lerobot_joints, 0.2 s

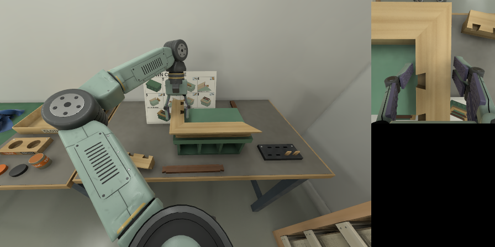R joints -46 109 82 89 57 112 134, 678 -8 989, -32 2 -95, 6 100 0, 72. Torso joints 618. Base. Camera 238 -7 1352, 72 -6 -69, -8 -100 0
{"j1.pos": -45.9, "j2.pos": 109.2, "j3.pos": 81.7, "j4.pos": 89.1, "j5.pos": 57.3, "j6.pos": 111.8, "j7.pos": 133.9, "grip.pos": 60, "t1.pos": 618.0, "forward.pos": 0.0, "left.pos": 0.0, "turn_left.pos": 0.0}

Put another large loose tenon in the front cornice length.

{"j1.pos": -45.5, "j2.pos": 110.6, "j3.pos": 80.4, "j4.pos": 87.2, "j5.pos": 56.4, "j6.pos": 112.9, "j7.pos": 133.4, "grip.pos": 60, "t1.pos": 618.1, "forward.pos": 0.1, "left.pos": 0.0, "turn_left.pos": 0.0}
